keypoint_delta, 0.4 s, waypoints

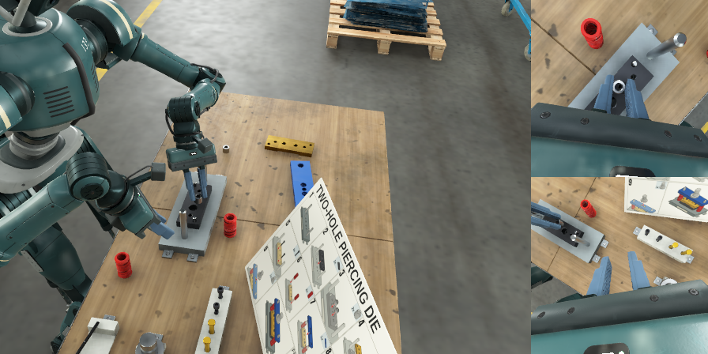R -159 710 658, 45 84 29, 54 0 -84, 26. L -119 839 890, 17 89 -42, -93 0 -38, 19. Base. Camera 925, 4 66 75, 100 -6 0

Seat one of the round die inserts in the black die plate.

R500500500 L488513497516500508481500494
